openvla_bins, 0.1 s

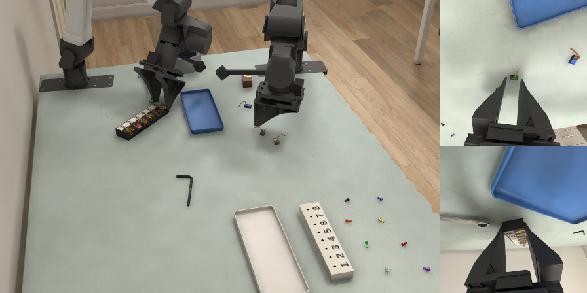R -144 -111 1385, -30 95 11, 82 31 -48, 39. L 89 -65 1275, -2 81 59, 29 -56 77, 26. Camera 731, -2 -81 -58

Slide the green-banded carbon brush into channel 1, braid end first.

128 128 128 128 128 128 120 131 129 129 127 129 127 88
